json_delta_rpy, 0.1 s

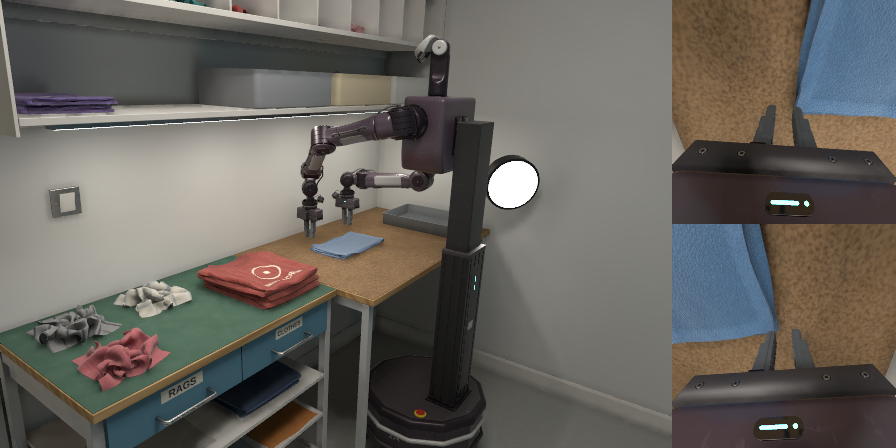R 534 -133 865, -4 0 -100, 100 0 -4, 20. L 535 148 865, -3 0 -100, -100 0 3, 21. Base. Camera -779 1760 1517, 57 -78 -28, -80 -60 3

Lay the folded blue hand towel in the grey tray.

{"right": {"position": {"x": -4.3, "y": -0.3, "z": 7.0}, "rotation": {"roll": 0.3, "pitch": -0.9, "yaw": 0.1}, "grip": 0.21}, "left": {"position": {"x": -3.8, "y": 0.0, "z": 7.0}, "rotation": {"roll": 0.4, "pitch": -0.9, "yaw": 0.0}, "grip": 0.21}}
